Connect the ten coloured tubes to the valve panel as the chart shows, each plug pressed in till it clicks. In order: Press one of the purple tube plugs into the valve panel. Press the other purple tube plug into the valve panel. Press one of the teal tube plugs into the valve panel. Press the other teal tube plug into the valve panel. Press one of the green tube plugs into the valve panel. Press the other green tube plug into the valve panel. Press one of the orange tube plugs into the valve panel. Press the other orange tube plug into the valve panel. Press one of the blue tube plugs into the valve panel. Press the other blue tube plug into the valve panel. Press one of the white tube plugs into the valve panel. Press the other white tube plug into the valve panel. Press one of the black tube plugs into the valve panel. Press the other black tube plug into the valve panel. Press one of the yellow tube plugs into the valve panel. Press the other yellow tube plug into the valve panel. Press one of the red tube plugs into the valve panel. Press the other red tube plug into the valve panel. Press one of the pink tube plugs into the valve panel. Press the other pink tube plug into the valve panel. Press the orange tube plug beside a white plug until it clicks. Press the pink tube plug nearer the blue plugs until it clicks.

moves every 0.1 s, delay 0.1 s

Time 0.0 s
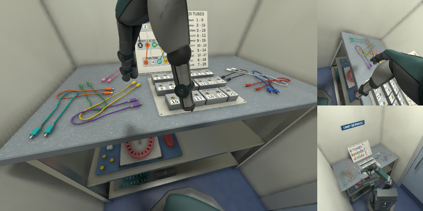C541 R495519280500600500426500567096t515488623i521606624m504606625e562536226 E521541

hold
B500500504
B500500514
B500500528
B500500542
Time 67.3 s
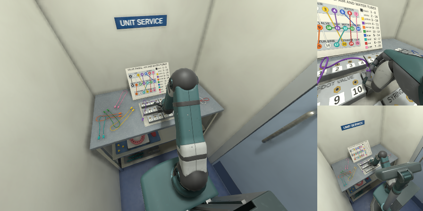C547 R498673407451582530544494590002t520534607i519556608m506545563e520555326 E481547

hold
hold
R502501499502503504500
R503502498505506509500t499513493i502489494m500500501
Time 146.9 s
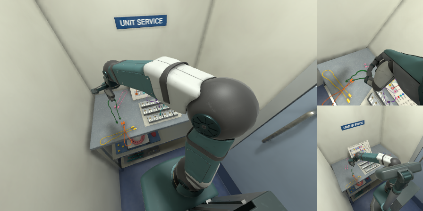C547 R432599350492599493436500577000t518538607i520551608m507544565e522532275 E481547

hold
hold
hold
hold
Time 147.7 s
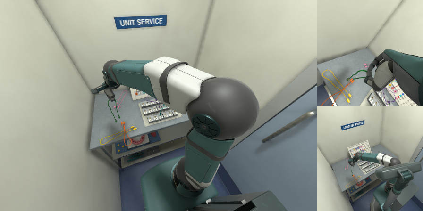C547 R432599350492599493436500577000t518538607i520551608m507544565e522532275 E481547

hold
hold
hold
hold
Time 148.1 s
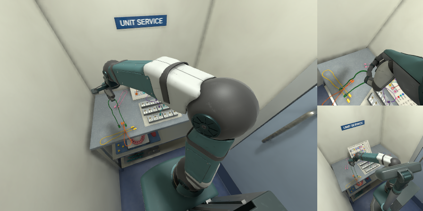C547 R432599350492599493436500577000t518538607i520551608m507544565e522532275 E481547

hold
hold
hold
hold
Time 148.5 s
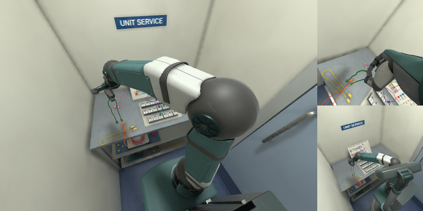C547 R432599350492599493436500577000t518538607i520551608m507544565e522532275 E481547

hold
hold
hold
hold
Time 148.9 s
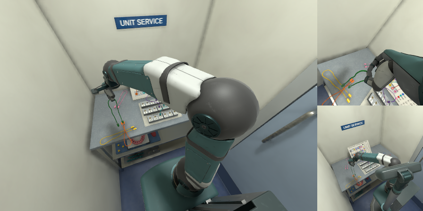C547 R432599350492599493436500577000t518538607i520551608m507544565e522532275 E481547

hold
hold
hold
hold
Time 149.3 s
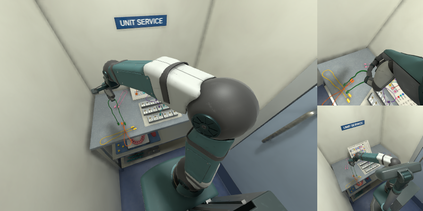C547 R432599350492599493436500577000t518538607i520551608m507544565e522532275 E481547

hold
hold
hold
hold
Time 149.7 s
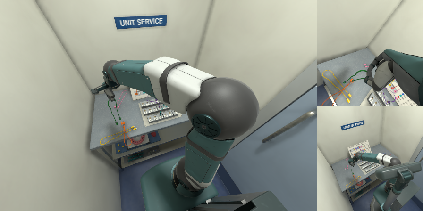C547 R432599350492599493436500577000t518538607i520551608m507544565e522532275 E481547

hold
hold
hold
hold
